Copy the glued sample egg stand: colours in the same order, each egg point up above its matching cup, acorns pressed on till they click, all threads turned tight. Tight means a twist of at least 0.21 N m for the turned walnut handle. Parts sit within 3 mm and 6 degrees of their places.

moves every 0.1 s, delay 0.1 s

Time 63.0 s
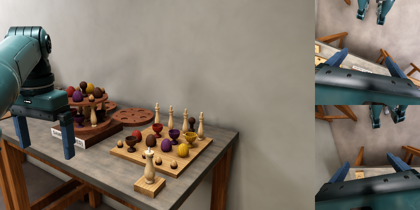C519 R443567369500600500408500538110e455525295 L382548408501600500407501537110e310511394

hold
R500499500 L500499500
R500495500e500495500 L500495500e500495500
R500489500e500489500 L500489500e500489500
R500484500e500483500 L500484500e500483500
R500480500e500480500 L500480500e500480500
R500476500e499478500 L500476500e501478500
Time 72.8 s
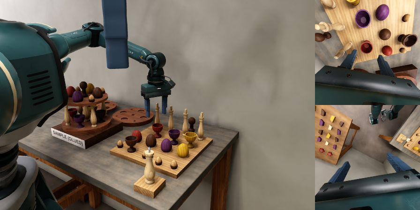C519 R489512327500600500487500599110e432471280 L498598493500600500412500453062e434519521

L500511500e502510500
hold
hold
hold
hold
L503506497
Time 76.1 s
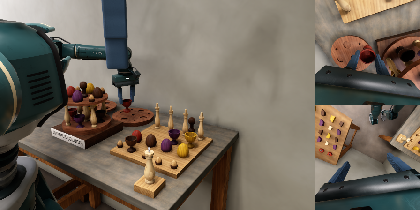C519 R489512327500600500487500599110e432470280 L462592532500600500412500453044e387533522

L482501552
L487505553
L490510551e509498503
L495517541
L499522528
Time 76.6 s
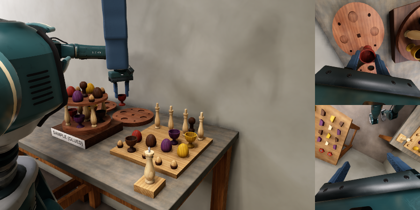C519 R489512327500600500487500599110e432471280 L455595556500600499412500453044e388533522

L500523515
L501520505
L500511500
hold
L500500500
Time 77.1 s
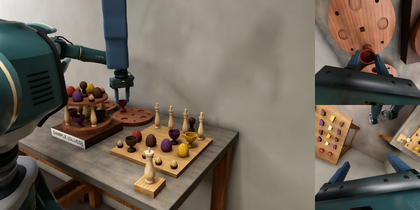C519 R489512327500600500487500599110e432471280 L455604562500600500412500453044e392531523

hold
hold
L502504500
L503509500
L502510500
L500508499
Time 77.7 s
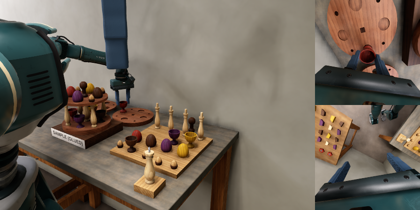C519 R489512327500600500487500599110e432471280 L456607562500600501412500453044e394531524

L500505499
hold
hold
hold
hold
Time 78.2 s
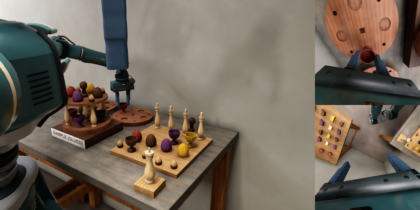C519 R489512327500600500487500599110e432471280 L455608562500600500412500453043e394530524

hold
L500501500500501500513
hold
L500500500
hold
hold
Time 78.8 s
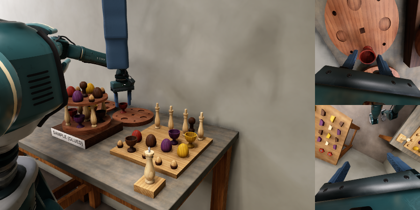C519 R489512327500600500487500599110e432471280 L455608562500600500412500453056e394530524

hold
L500489499
L501479496
L504476480
L508479464
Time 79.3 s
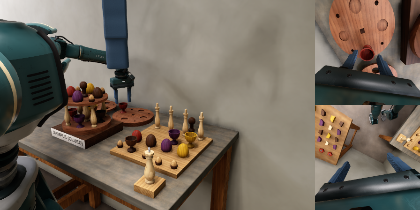C519 R489512328500600500487500599110e432471280 L456601558500600500412500453056e391531523

L513483454
L516486451499499500503
L519489450
L521490450
L524491451
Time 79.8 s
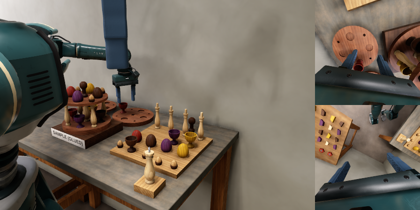C519 R489512327500600500487500599110e432471280 L465594532500600500412500453059e391530523

L526492453
L528493454
L530493455500501500503
L532494456
L534495457e545487499
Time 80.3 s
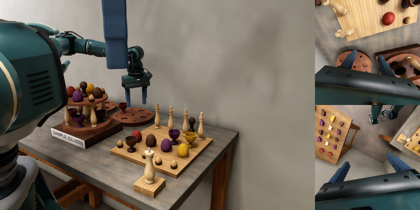C519 R489512327500600500487500599110e432471280 L481590508500600501412500453062e409526526

L536497459e549484496
L537497461
L539499463
L540502465
L542505467
